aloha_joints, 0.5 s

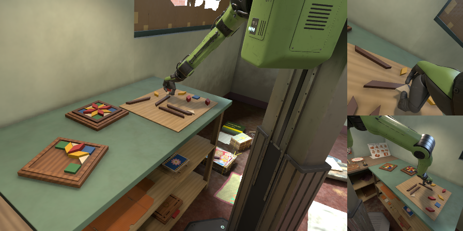R joints -50 66 82 -34 119, 199 -649 65, 4 -8 -100, 38 -92 9, 12, tips 18 27 107, 17 65 109, 6 44 69, -10 41 61. Torso joints 870. Base. Camera 476 550 572, -23 -85 -47, -97 21 9
[-0.870, 1.145, 1.426, -0.602, 2.078, 0.13, 0.018, 0.027, 0.107, 0.017, 0.065, 0.109, 0.006, 0.044, 0.069, -0.010, 0.041, 0.061, 0.870, 0.000, 0.000, 0.000]

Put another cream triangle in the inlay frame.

[-0.324, 0.897, 1.461, -1.340, 2.093, 0.09, 0.018, 0.028, 0.107, 0.018, 0.061, 0.107, 0.006, 0.044, 0.069, -0.010, 0.041, 0.061, 0.870, 0.000, 0.000, 0.000]
